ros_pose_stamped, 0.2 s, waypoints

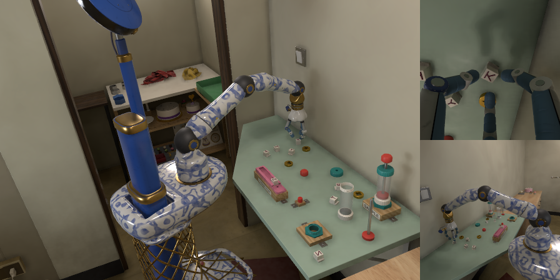R 672 -55 51, 0 -1 -100, 70 -71 0, 38, tips 0 -27 146, 24 14 146, -23 13 147. Camera -607 -1179 980, 48 74 -47, 79 -60 -13
pose: {position: {x: 0.6723, y: -0.0548, z: 0.0510}, orientation: {x: 0.926, y: 0.378, z: 0.000, w: 0.003}}
gripper: {position: 0.0377}
thumb: {thumb_x: 0.0000, thumb_y: -0.0268, thumb_z: 0.1463}
index: {index_x: 0.0235, index_y: 0.0136, index_z: 0.1463}
middle: {middle_x: -0.0231, middle_y: 0.0132, middle_z: 0.1465}

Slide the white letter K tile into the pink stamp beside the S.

pose: {position: {x: 0.6715, y: -0.0568, z: 0.0397}, orientation: {x: 0.926, y: 0.378, z: 0.000, w: 0.003}}
gripper: {position: 0.0353}
thumb: {thumb_x: 0.0000, thumb_y: -0.0258, thumb_z: 0.1463}
index: {index_x: 0.0220, index_y: 0.0129, index_z: 0.1463}
middle: {middle_x: -0.0222, middle_y: 0.0132, middle_z: 0.1465}
